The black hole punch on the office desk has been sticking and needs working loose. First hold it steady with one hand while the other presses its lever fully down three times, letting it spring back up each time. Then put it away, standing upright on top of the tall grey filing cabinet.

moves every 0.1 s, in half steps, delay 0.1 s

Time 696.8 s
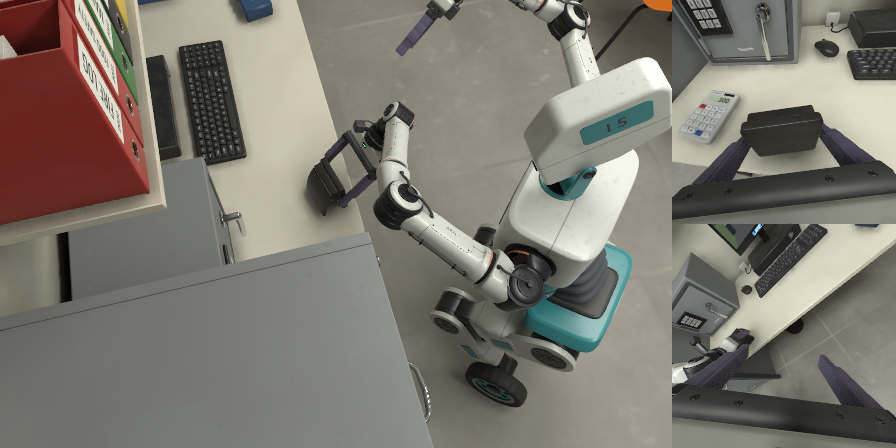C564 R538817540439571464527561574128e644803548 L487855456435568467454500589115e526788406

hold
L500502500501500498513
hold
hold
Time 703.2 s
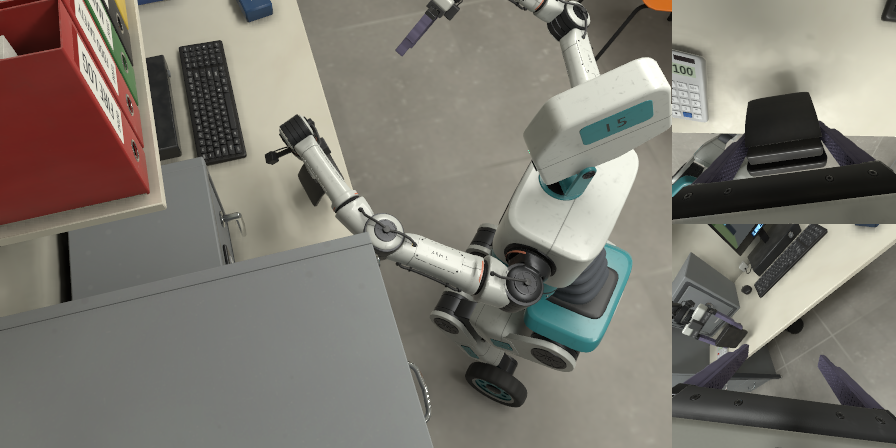C564 R538817540439571464527561574128e644803548 L485846458518598511457498590114e517795391

L477478507488504534500
L478480505487504536500
L480484504487504536500
L483486503487504536500
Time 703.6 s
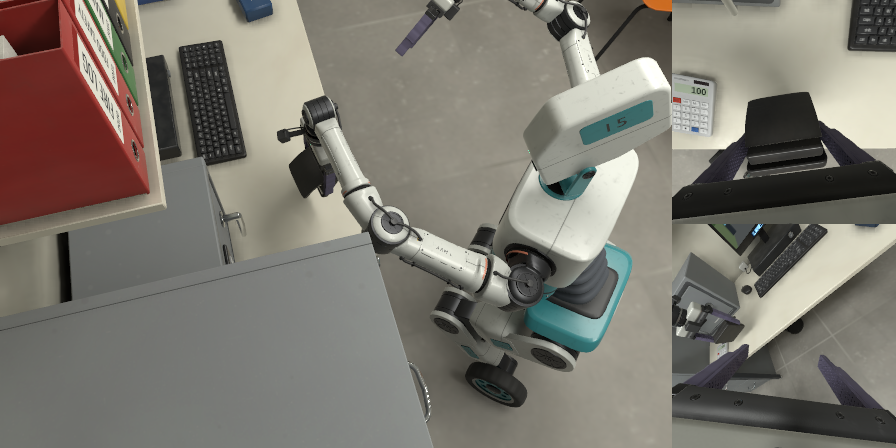C564 R538817540439571464527561574128e644803548 L480841459492600501461496592114e519788393

L483488503487504536500
L483486503486504535500
L483486503486504533500
L483486503488504534500
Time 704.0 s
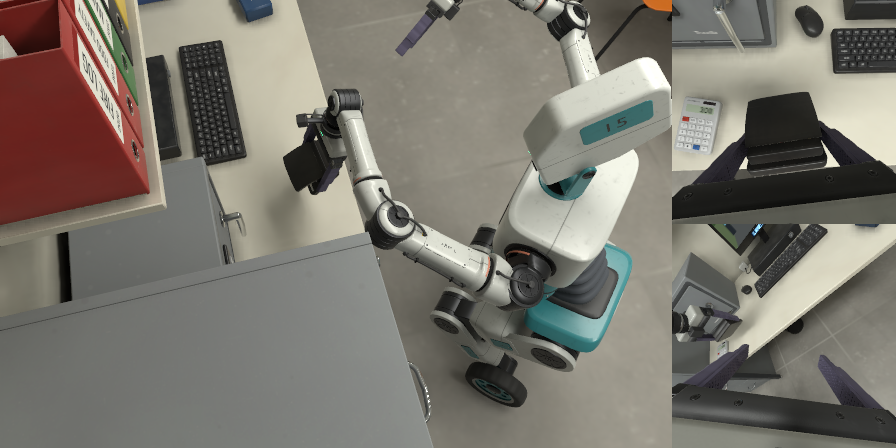C564 R538817540439571464527561574128e644803548 L476839460465593492465495594114e521784394

L483486503487504536500
L484484506487504536500
L484484506486504535500
L484486506486504535500e518488524
